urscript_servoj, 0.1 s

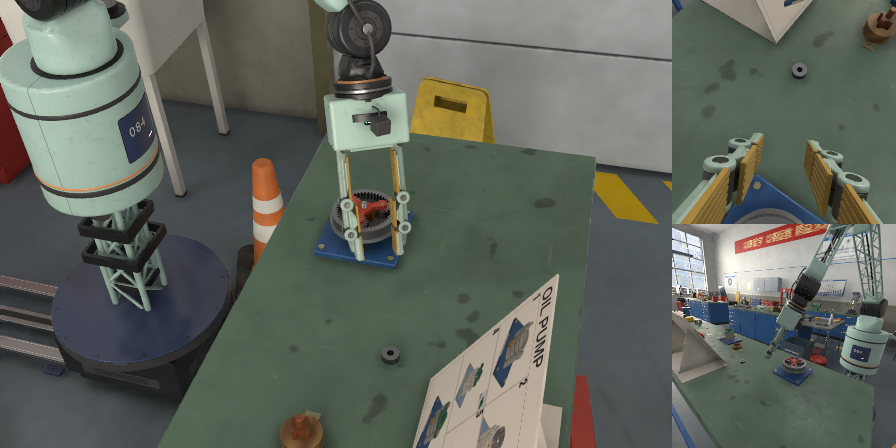R joints 18 41 109 -56 21 -82, 787 -350 97, 18 -37 -91, -90 -44 1, 52. Torso joints 155. Camera 1036 -1242 952, -25 71 -66, 95 29 -5
servoj([0.3107, 0.7197, 1.9065, -0.9783, 0.3732, -1.4386])
rq_move(180)
set_torso([0.155])

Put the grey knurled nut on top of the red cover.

servoj([0.3586, 0.7407, 1.8275, -0.6745, 0.3973, -1.7716])
rq_move(186)
